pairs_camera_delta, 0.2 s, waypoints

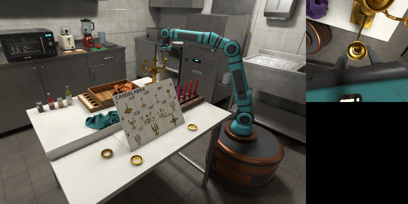R 111 -396 1652, -2 88 47, -94 -18 30, 57. Base. Camera 663, 2 -88 -47

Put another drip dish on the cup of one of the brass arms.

position x=-1 y=+6 z=+4 rotation rx=+0.0 ry=+0.2 rz=-0.4 grip=-10 | base forward=+1 left=+0 turn_left=+0.0
